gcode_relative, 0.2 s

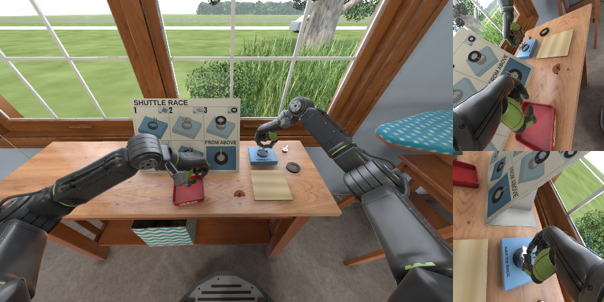R 610 -168 64, -14 0 -99, 56 82 -8, 0, tips 18 37 107, 19 53 108, 7 44 66, -10 42 58, -22 41 53. L 421 96 81, 0 0 -100, -72 70 -1, 7, tips 17 -31 107, 18 -63 108, 6 -44 74, -10 -40 66, -21 -39 60. Base. Camera 106 0 507, 74 0 -68, -1 -100 0

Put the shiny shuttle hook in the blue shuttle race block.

T1 G91 G1 X2.1 Y-0.4 Z-7.1
T1 M100 (middle) 0.0 1.0 -0.8
T1 M100 (ring) -1.0 0.8 -1.0
T1 M100 (little) -0.2 0.3 -1.0
T2 G91 G1 X0.0 Y0.0 Z0.0 A0.0 B0.0 C0.0 S7.0
